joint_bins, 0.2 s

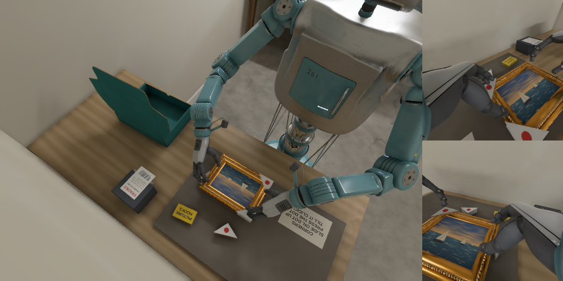R joints 43 27 -38 80 59 -50 28, 584 -113 110, -5 58 -81, 99 11 3, 65, tips 15 12 125, 21 87 126, 4 96 126. L joints 42 24 -39 87 48 -59 41, 561 81 120, -8 -54 -84, -100 8 5, 77, tips 15 -1 125, 21 -92 125, 4 -94 126. Torso joints 398. Base. Camera 850 140 922, -38 -37 -85, -68 73 -1

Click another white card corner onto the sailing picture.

132 126 125 112 122 130 123 158 128 126 129 128 130 128 128 127 128 131 130 130 135 130 120 132 203 128 128 128 128 128 128 128 128 128 128 128 128 128
